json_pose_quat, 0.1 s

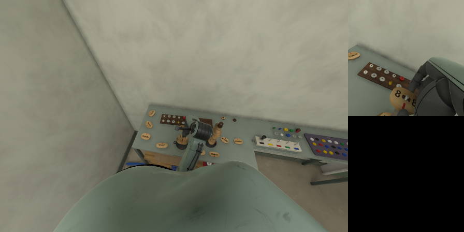R 331 -338 236, 19 16 -97, 63 -77 0, 21, tips 22 28 129, 23 84 130, 8 53 82, -13 49 72. Base. Head -40 54. Camera 86 -47 886, 46 -38 -80, -64 -77 0
{"arm": {"position": [0.331, -0.338, 0.236], "rotation": [0.043, -0.935, -0.333, -0.115], "gripper": 0.021, "thumb": [0.022, 0.028, 0.129], "index": [0.023, 0.084, 0.130], "middle": [0.008, 0.053, 0.082], "ring": [-0.013, 0.049, 0.072]}, "base": [0.000, 0.000, 0.000], "head": [-0.691, 0.936]}

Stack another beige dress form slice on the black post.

{"arm": {"position": [0.331, -0.338, 0.223], "rotation": [0.042, -0.935, -0.333, -0.118], "gripper": 0.018, "thumb": [0.023, 0.031, 0.128], "index": [0.023, 0.081, 0.129], "middle": [0.008, 0.053, 0.081], "ring": [-0.013, 0.050, 0.071]}}
